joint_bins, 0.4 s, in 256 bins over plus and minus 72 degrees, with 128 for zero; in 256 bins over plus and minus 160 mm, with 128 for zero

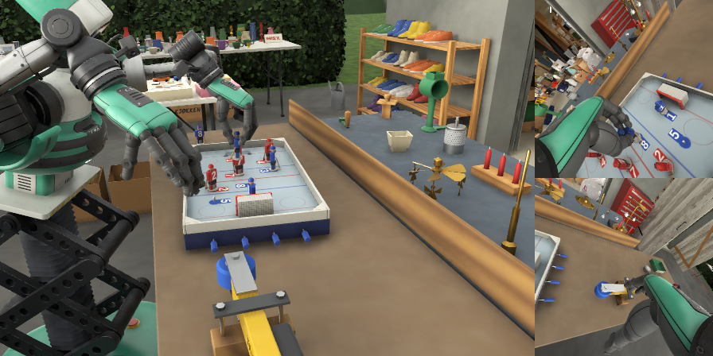R joints 121 93 -76 120 -99 89 -141, 457 -404 227, -1 0 -100, 97 -25 -1, 96, tips 15 -12 123, 21 106 124, 4 106 125, -13 107 122, -28 104 102. L joints 108 22 -76 109 61 -97 76, 506 -35 164, 0 0 -100, -100 8 0, 7, tips 15 -33 124, 24 -56 125, 5 -54 125, -10 -43 56, -22 -42 51. Torso joints 150. Base. Camera 674 -965 468, -10 91 -39, 99 10 -3

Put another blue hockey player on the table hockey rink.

128 128 128 128 128 128 128 255 128 128 128 128 128 128 128 128 128 128 128 128 128 128 128 127 110 123 126 124 124 144 0 128 129 128 128 128 128 128 128 128 128 128 128 128 128 128 128 128 128 128
